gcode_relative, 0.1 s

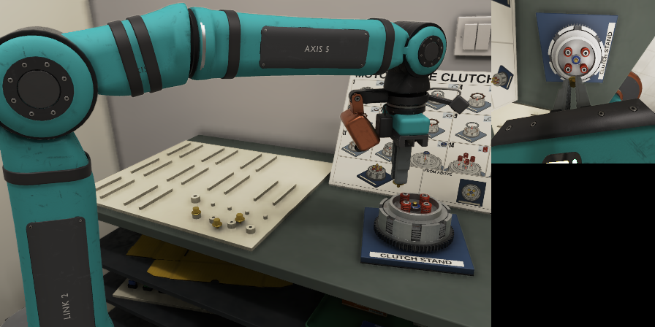R 463 -440 991, 0 1 -100, -95 -32 0, 11. Camera -292 -443 1312, 86 35 -37, 35 -94 -6

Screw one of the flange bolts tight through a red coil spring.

G91 G1 X2.3 Y-7.6 Z-3.1 A0.1 B0.0 C0.7 S0.2
